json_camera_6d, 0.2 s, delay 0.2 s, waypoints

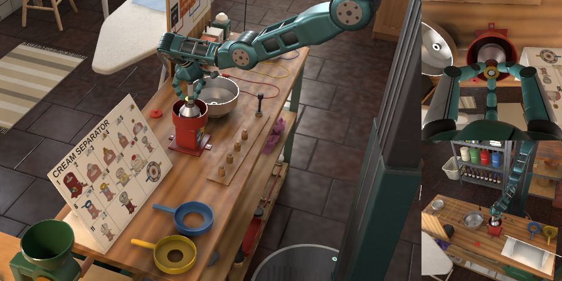R -72 -145 1839, -1 76 65, -80 39 -46, 27, tips 0 -22 152, 18 11 152, -19 11 152. Base. Camera 1290, 1 -76 -65
{"arm": {"position": [-0.072, -0.145, 1.839], "rotation": [0.605, 0.525, -0.599, -0.796, 0.390, -0.462], "gripper": 0.027, "thumb": [0.000, -0.022, 0.152], "index": [0.018, 0.011, 0.152], "middle": [-0.019, 0.011, 0.152]}, "base": [0.000, 0.000, 0.000]}

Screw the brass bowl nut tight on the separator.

{"arm": {"position": [-0.071, -0.145, 1.840], "rotation": [0.887, 0.306, -0.346, -0.462, 0.573, -0.677], "gripper": 0.032, "thumb": [0.000, -0.024, 0.151], "index": [0.019, 0.011, 0.151], "middle": [-0.020, 0.012, 0.151]}, "base": [0.000, 0.000, -0.001]}
